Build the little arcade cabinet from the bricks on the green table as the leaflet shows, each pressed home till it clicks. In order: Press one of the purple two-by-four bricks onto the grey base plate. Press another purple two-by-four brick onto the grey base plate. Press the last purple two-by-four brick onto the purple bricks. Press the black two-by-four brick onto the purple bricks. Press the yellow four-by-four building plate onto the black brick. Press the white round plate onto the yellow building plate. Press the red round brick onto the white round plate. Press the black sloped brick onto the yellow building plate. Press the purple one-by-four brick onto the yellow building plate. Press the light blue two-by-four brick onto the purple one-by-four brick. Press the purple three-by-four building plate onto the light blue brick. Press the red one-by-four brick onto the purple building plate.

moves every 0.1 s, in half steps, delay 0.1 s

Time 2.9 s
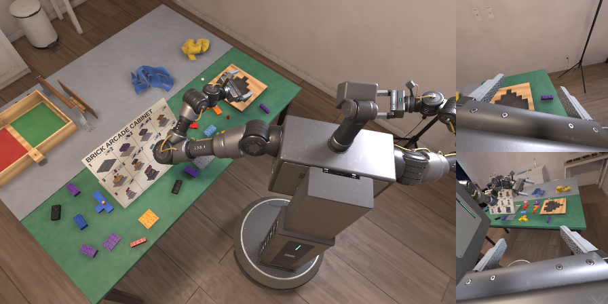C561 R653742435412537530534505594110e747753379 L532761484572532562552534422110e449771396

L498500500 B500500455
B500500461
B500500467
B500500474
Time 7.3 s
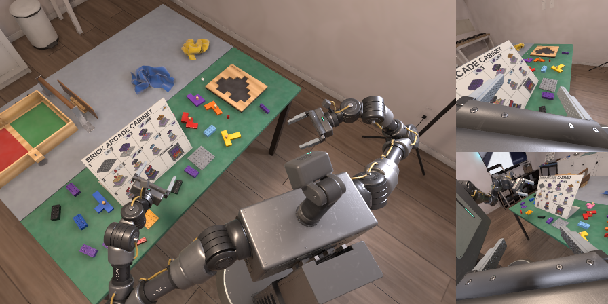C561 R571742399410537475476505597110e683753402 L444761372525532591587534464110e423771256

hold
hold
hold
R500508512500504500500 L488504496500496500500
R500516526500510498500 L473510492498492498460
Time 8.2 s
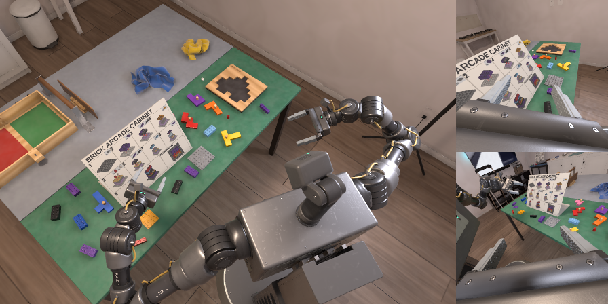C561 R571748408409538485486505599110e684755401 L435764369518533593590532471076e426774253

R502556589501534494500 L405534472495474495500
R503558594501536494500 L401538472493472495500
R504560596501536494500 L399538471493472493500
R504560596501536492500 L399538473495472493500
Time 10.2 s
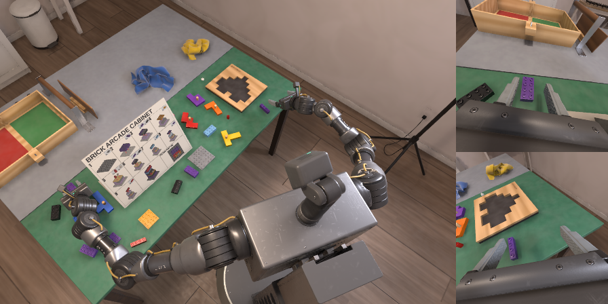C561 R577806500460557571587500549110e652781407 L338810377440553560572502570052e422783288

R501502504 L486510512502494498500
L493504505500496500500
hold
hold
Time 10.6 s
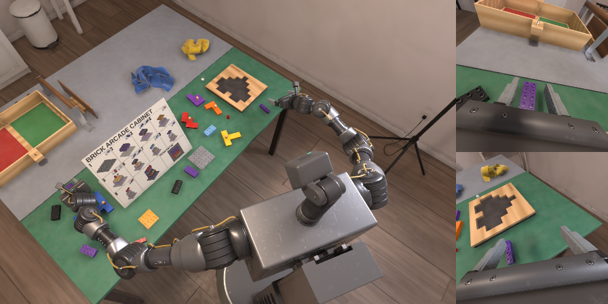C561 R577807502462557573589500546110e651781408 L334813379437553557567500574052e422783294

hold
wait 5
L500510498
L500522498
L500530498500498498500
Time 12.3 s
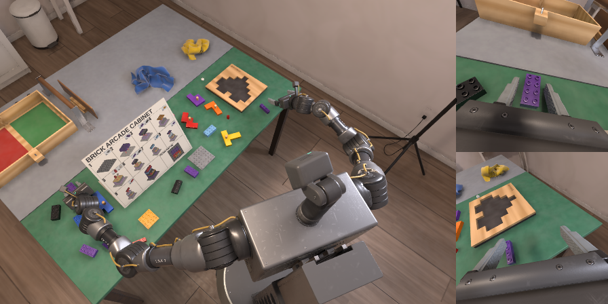C561 R577807502462557573589500546110e651781408 L334821379437553556567500575052e423785295

hold
hold
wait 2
L500500500500500500462
hold
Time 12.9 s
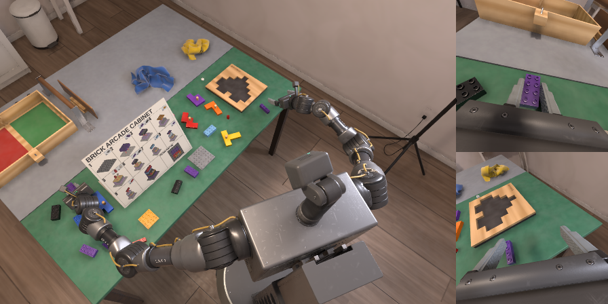C561 R577807502462557573589500546110e651781408 L334821379437553556567500575031e423785295

hold
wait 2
L500488500
L500474500e500498498
L500460498
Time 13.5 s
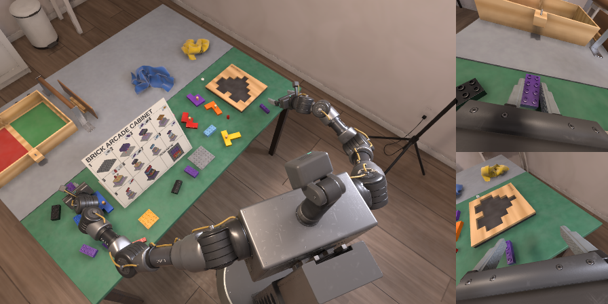C561 R577807502462557573589500546110e651781408 L334819379437553556567500575030e423785295

R500500500 L502454500
L500454498
L500460500
L500472500
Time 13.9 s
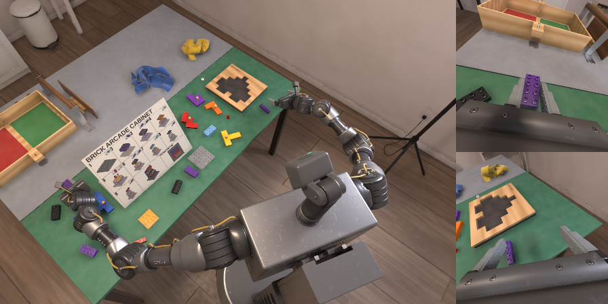C561 R577807502462557573589500546110e651781408 L334810379437553556566500575030e422783294

L500484500
L500492500
hold
hold
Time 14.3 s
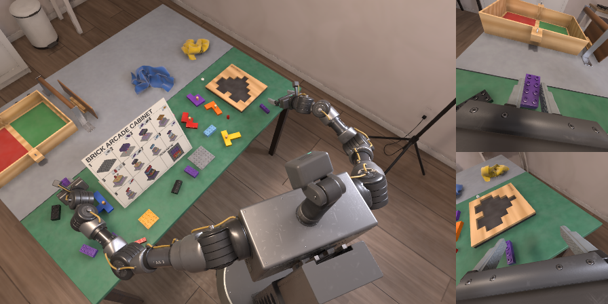C561 R577807502462557573589500546110e651781408 L334807379437553556567500575030e421781293

hold
R500498500 L500496500
R500490500e496492499 L500490500e504494503
R500478500e496480499 L500478500e504482503
R500468498e498468500 L500468500e502468502
R502458498e500460500 L500458500e500460500
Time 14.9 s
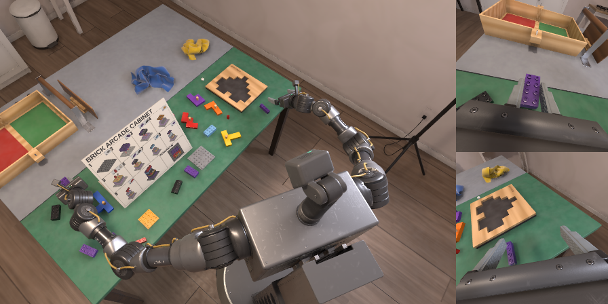C561 R577805502462557573589500546110e650779408 L334805379437553556567500575030e421779294

R502450500e500454502 L502450500e498456498
R500448500e499454504 L502448500e498454498
R500452500e499456504 L500452500e498456500
R500458500e500458502 L498458500e500460500
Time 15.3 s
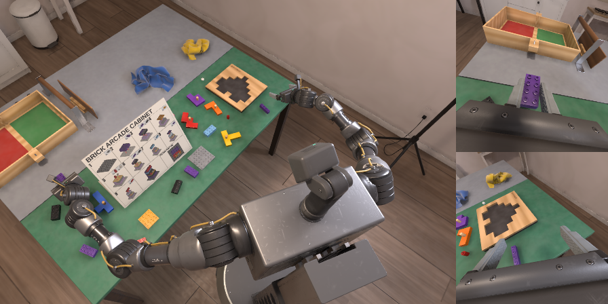C561 R577795502462557573589500546110e650770408 L334794379437553556567500575030e421770293

R500462500e498460500 L500462500e500462500
R500458500e498458500 L500460500e500460498
R500460500e498460500 L500460500e500460498
R500460500e500460500 L500458498e500460500
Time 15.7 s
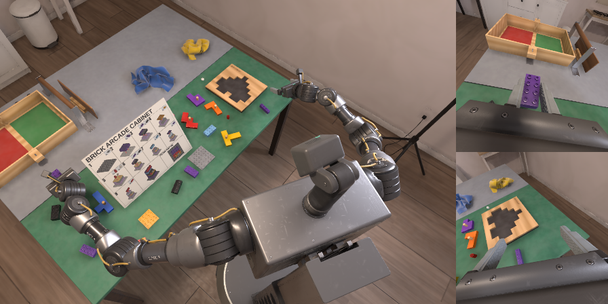C561 R577786502462557573589500546110e650761408 L334785379437553556567500575030e421761294

R500462500e500460500 L500460500e500460500
R500458500e500458500 L502460500e500460500
R500460498e498460500 L500462500e502460500
R500458500e500458500 L500458500e500458500
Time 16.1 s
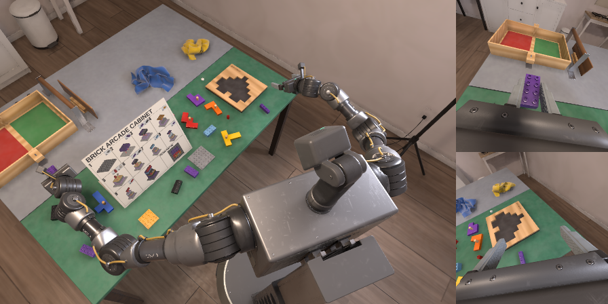C561 R577777502462557573589500546110e650752408 L334777379437553556567500575030e421752294

R500458500e500458502 L500458500e500458500
R502460500e500460500 L500460500e500460498
R502462500e500460500 L500460500e500462498
R500462500e498460500 L500460500e500462500
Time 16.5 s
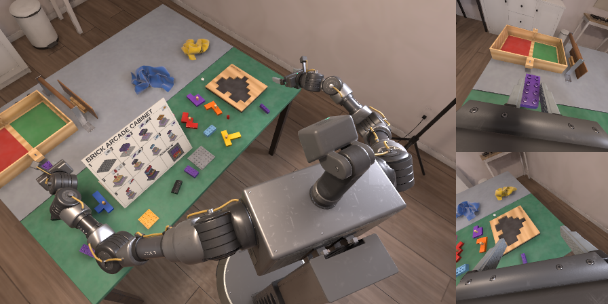C561 R577768502462557573589500546110e650743408 L334768379437553556567500575030e421744294

R500460500e498460500 L500460500e500460500
R500460498e498460500 L500460500e502460498
R500466498e498462498 L500466498e502462498
R500476500e498468498 L502476498e504468501
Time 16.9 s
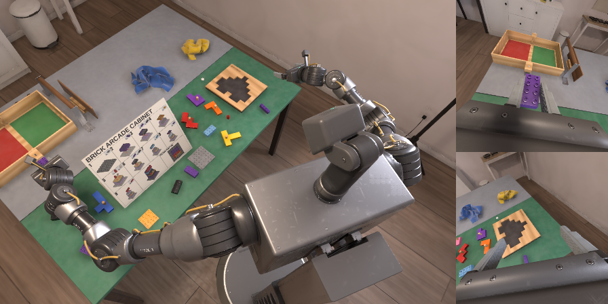C561 R577759502462557573589500546110e650734408 L333759379437553556567500575030e421735294

R500488500e498482500 L502488500e502484500
hold
hold
hold
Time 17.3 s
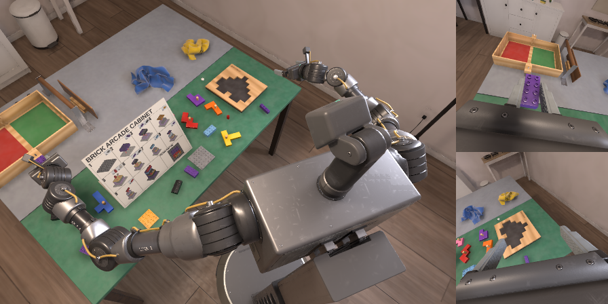C561 R577756502462557573589500546110e650730408 L334756379437553556567500575030e421731294

hold
L502496500
L512490504502502500500
L523484508502506502500
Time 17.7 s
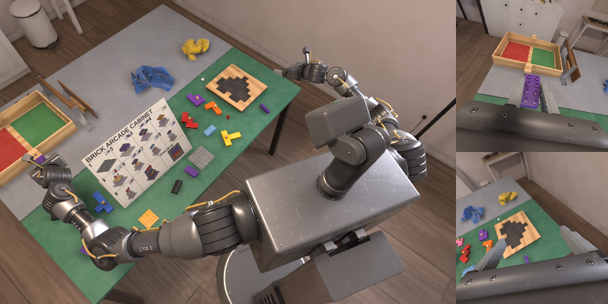C561 R577756502462557573589500546110e650730408 L334756379437553556567500575030e421731294

L542480513502510502500
L562476518502514502500
L581476524504520503500e516520476
L594476530505524505500e520524477
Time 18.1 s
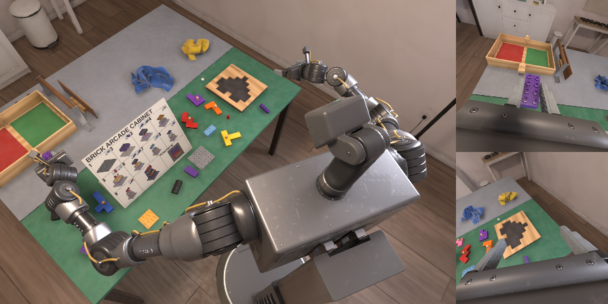C561 R577756502462557573589500546110e650730408 L343752382440551561571500570030e422733290

L604480533505526505500e522524477
R500500500 L612482535506528503500e522522479
L616486535508530503500e521522483
L614488535506530503500e518520487
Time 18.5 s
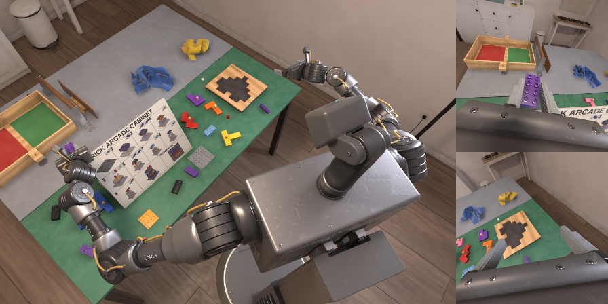C561 R577756502462557573589500546110e650730408 L361748388449548572582500558030e427738285

L618492536506532501500e517516493
L616494535504532501500e515514496
L618500536504534501500e514514500
L616502535502534500500e511512506
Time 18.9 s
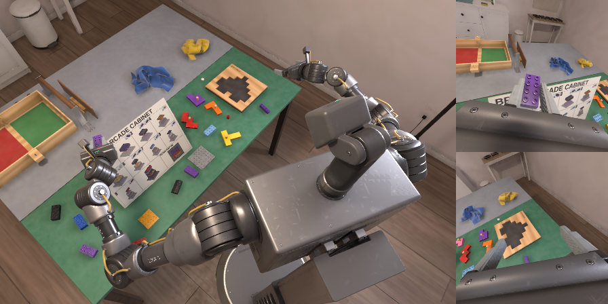C561 R577756502462557573589500546110e650730408 L389745396468543584593500536030e431742283

L618504534502536500500
L618508534500536500500
L618512532498538500500
L614514531498538500500e503506529
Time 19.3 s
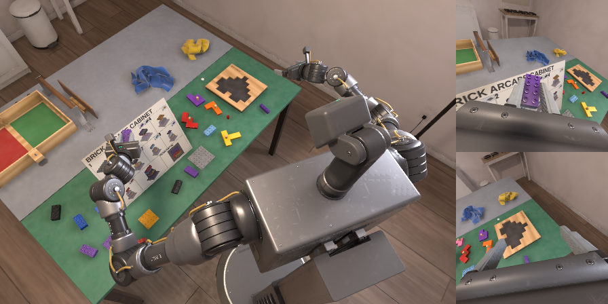C561 R577756502462557573589500546110e650730407 L415747403489543590599500512030e433744285

L615518529496540499500e504508537
L613522527494540499500e503506541
L609524526494540499500
L605530525494538501500
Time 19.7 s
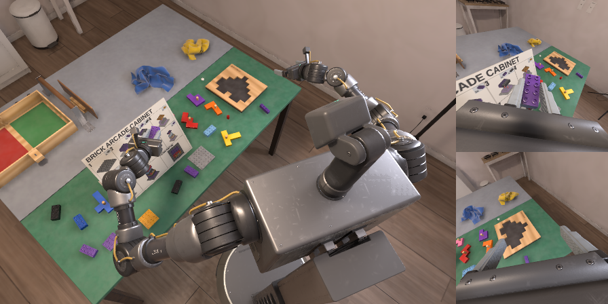C561 R577756502462557573589500546110e650730408 L439751409515545588599500483030e434745292

L602540523494538501500
L598548522494536501500
L588562519496534501500e529518545
L581574515495530503500
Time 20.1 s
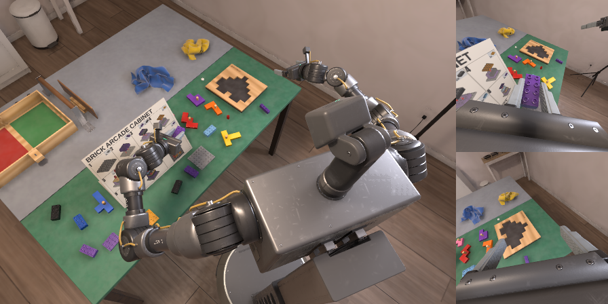C561 R577756502462557573589500546110e650730408 L461759414538549579590500457030e436747302

L567584513497524504500
L557596511498520502500
L541602509498516502500
L532606505498512502500
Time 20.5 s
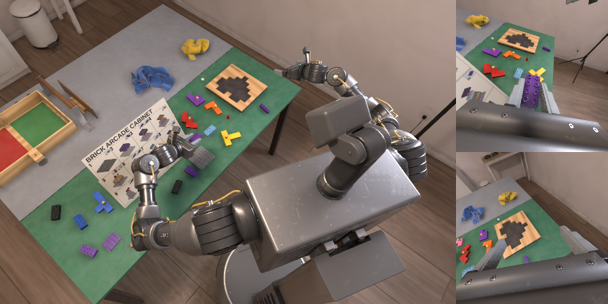C561 R577756502462557573589500546110e650730407 L476777417551551569580500440030e444751309

L522606504498508502500e534518518
L516606503498506502500e533516520
L512596502e523508520
L506582501e507498519
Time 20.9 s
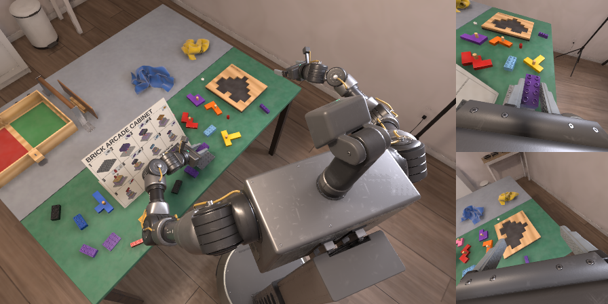C561 R577756502462557573589500546110e650730407 L482800418556553564575500434030e451755313

L502564498500500502500e497494516
L498546498e494494513
L498526500500500500500e494494509
L500514500e495494505
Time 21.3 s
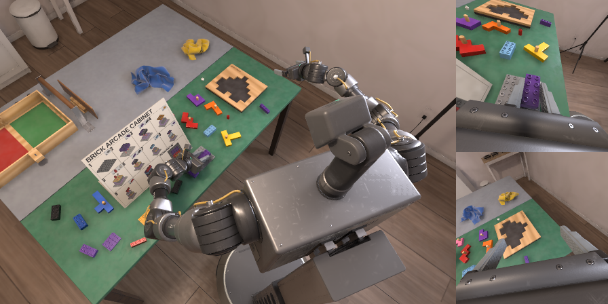C561 R577756502462557573589500546110e650730407 L483815418556553563575500434030e451754317

hold
L500500500
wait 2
L500500500
hold
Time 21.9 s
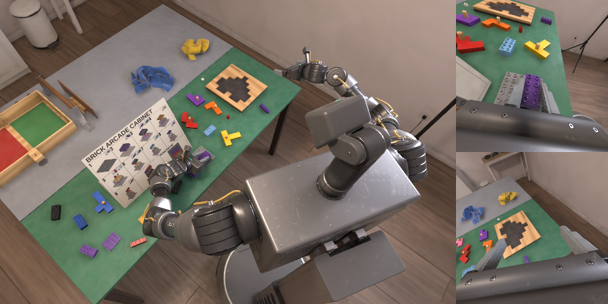C561 R577756502462557573589500546110e650730407 L483817418556553563575500434030e450753318

hold
L500504500
L498510500
L498510500e493494503
L500508500e489492502
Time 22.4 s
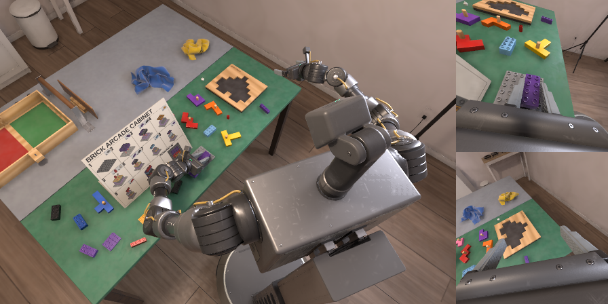C561 R577756502462557573589500546110e650730407 L483818418556553563575500434030e451753319

Le493494503
L502502502
L498502500e492494501
L496502497e488494498
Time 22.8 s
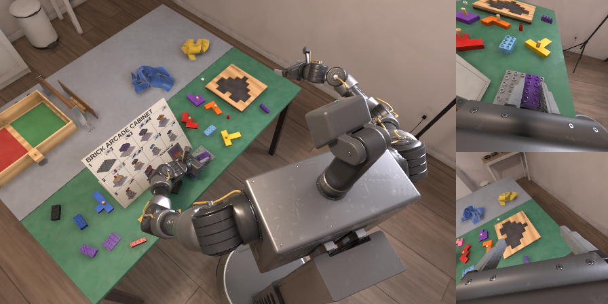C561 R577756502462557573589500546110e650730407 L483819418556553563575500434030e449752320

L499502496500500502500e490496496
L503502496e494496497
L504502499e496496501
L504504503e497496506
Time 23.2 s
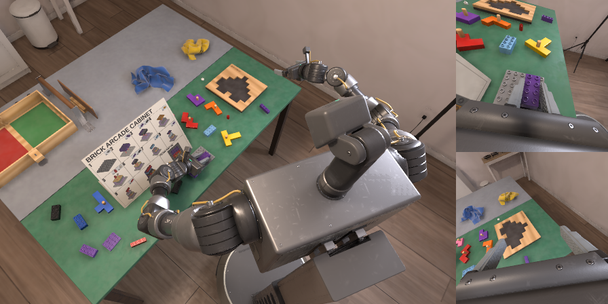C561 R577756502462557573589500546110e650730408 L482819418556553564575501434030e447751319

L502510500498500500500e496496510
L498518500496500501500e498496510
L496528497e502496512
L496534497493500503500e504498515
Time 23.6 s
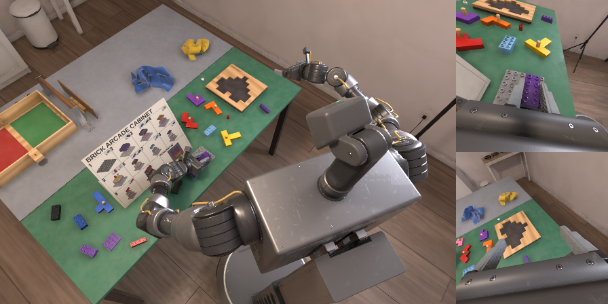C561 R577756501462557573589500546110e650730408 L483819418556553563575500434030e446750320

L496532497e504500511
Le505502507
hold
hold
L496514497495498503500
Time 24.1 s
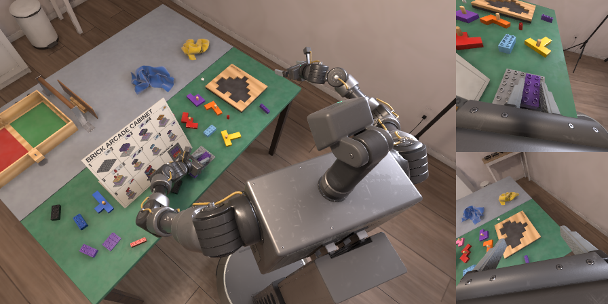C561 R578756501462557573589500546110e650730407 L483820418557553563575500433031e446749322

L498500498500498502510e487494492
L498498498
hold
hold
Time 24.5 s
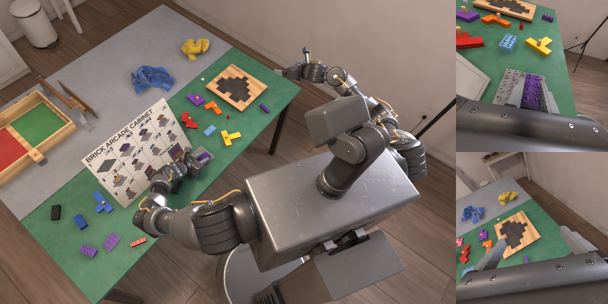C561 R577756502462557573589500546110e650730408 L482820418556553564575500434037e444748320

hold
hold
L500500502
hold
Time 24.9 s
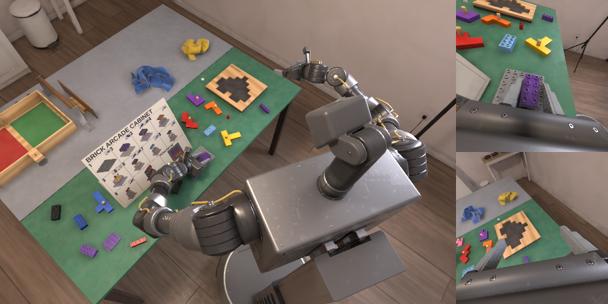C561 R577756502462557573589500546110e650730408 L483819418556553564575500434041e444748320

hold
L498490498
L495480493
L488474486498498502500
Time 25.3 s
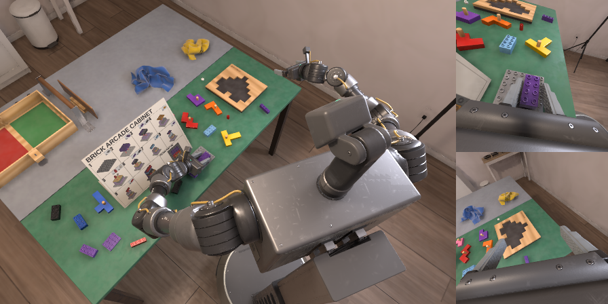C561 R577756502462557573589500546110e650730407 L482819418556554564575500434041e444748320

L482472477495496503500
L470476463493494505500
L461482451491492507540
L456490448491490507540
